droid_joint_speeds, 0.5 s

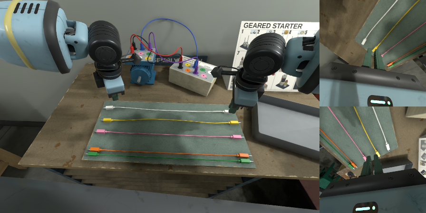R joints 130 42 -111 110 92 -81 -13, 486 -216 981, 9 -10 -99, 97 -20 11, 9. L joints 132 36 -111 109 90 -84 10, 493 197 997, 15 19 -97, -85 -47 -22, 9. Torso joints 441. Base. Camera 170 7 1348, 63 6 -77, 9 -100 0

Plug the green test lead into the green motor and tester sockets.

[-0.01, -0.19, -0.23, 0.40, -0.12, -0.34, 0.35, 0.91, -0.04, -0.14, -0.21, 0.42, 0.05, -0.29, 0.06, 0.91, 0.007, 0.000, 0.000, 0.000]
